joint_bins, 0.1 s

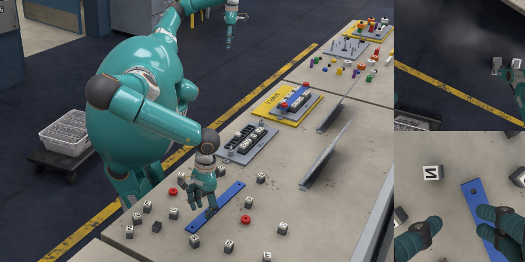R joints 62 122 -72 116 108 -65 -125, 288 -523 90, -1 0 -100, -68 73 0, 35, tips 0 -26 146, 12 25 147, -12 26 147. L joints -25 93 62 106 -76 114 -73, 276 517 248, 0 0 -100, 3 -100 0, 126, tips 0 75 145, 12 -74 147, -12 -74 147. Torso joints 470. Base. Camera 375 -1540 954, -10 86 -51, 99 14 4

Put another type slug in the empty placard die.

125 127 123 117 132 131 116 70 128 128 128 128 128 128 128 128 128 128 128 128 128 128 128 128 255 128 128 128 128 128 128 128 128 128 128 128 128 128
